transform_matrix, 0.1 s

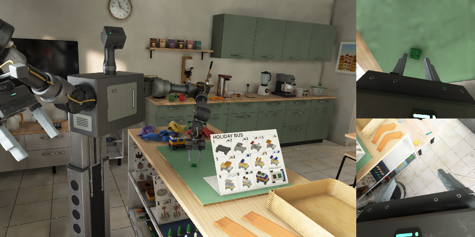R 456 -672 490, 49 27 -83, 40 -91 -6, 110. L 375 360 56, 0 0 -100, 90 43 0, 43. Base. Camera 975 -1013 702, -45 85 -26, 88 48 5
right matrix: 0.775 0.405 0.486 0.456 0.308 -0.913 0.269 -0.672 0.552 -0.058 -0.832 0.490; gripper: 0.110
left matrix: -0.432 0.902 -0.003 0.375 0.902 0.432 0.002 0.360 0.003 -0.002 -1.000 0.056; gripper: 0.043
base: 0.000 0.000 0.000

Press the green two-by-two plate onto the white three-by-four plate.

right matrix: 0.775 0.405 0.486 0.456 0.308 -0.913 0.269 -0.672 0.552 -0.059 -0.832 0.489
left matrix: -0.432 0.902 -0.002 0.374 0.902 0.432 0.002 0.360 0.002 -0.001 -1.000 0.057
